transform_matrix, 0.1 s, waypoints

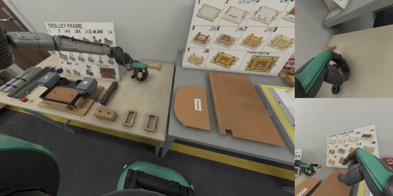R 471 -324 988, 26 84 -48, 90 -2 44, 17, tips 15 24 124, 15 69 126, 7 43 74, -10 40 66, -21 39 60. L 619 192 776, 0 0 -100, -71 70 0, 17, tips 15 -32 124, 24 -65 125, 6 -64 125, -10 -41 57, -22 -41 52. Base. Head 14 40. Camera 183 21 1188, 57 19 -80, 24 -97 -6
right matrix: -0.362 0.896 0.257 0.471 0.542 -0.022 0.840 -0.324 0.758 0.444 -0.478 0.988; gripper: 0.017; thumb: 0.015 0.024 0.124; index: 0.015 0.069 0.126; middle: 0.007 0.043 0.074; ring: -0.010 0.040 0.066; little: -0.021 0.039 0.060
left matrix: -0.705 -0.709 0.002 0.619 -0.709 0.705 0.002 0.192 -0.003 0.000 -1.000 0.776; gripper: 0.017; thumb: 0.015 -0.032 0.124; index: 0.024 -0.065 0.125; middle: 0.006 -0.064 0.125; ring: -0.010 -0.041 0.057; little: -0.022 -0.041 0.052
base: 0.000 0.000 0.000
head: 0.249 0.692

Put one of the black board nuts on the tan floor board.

right matrix: -0.360 0.898 0.252 0.472 0.536 -0.021 0.844 -0.324 0.763 0.439 -0.474 0.987; index: 0.015 0.068 0.125; middle: 0.006 0.043 0.074; little: -0.021 0.039 0.059
left matrix: -0.705 -0.710 0.003 0.619 -0.710 0.705 0.002 0.192 -0.003 0.000 -1.000 0.784; gripper: 0.003; thumb: 0.016 -0.049 0.118; index: 0.022 -0.056 0.122; middle: 0.006 -0.055 0.121; little: -0.022 -0.042 0.051
head: 0.258 0.693
